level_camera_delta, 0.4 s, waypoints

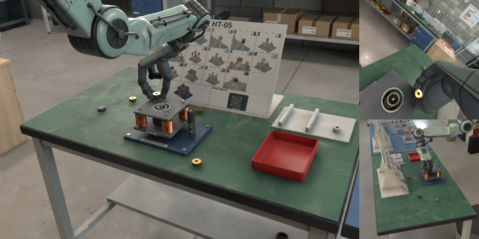R -94 456 1030, 1 100 0, -93 1 38, 20, tips 19 36 149, 31 75 150, 9 76 150, -13 48 79. Base. Camera 565, -2 47 88, 100 5 0

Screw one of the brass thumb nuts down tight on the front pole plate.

R499500498501574501480t504526491i498488496m499485493r500500497 B500500500
